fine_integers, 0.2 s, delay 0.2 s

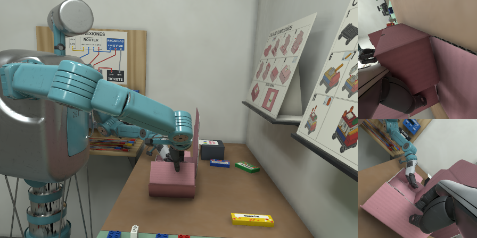R 517 -152 124, 2 22 -98, 6 97 22, 0, tips 15 42 123, 20 53 125, 4 55 125. L 535 115 41, 89 -1 -46, 1 100 -1, 0, tips 15 -40 124, 22 -51 125, 5 -52 125. Base. Camera 533 -1022 450, -2 98 -19, 100 3 4
51674,-15239,12393,946,31034,3411,0,1457,4214,12259,2012,5320,12533,446,5503,12517,53464,11548,4071,36,20461,-131,0,1506,-3985,12396,2183,-5147,12548,508,-5172,12499,0,0,0

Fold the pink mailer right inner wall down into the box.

51644,-11354,13730,39,31194,3350,14,1556,4553,12168,2027,5026,12440,442,5370,12450,53318,11600,3122,116,20121,-76,0,1971,-7092,10799,1894,-3091,11539,502,-4198,11947,15,5,0
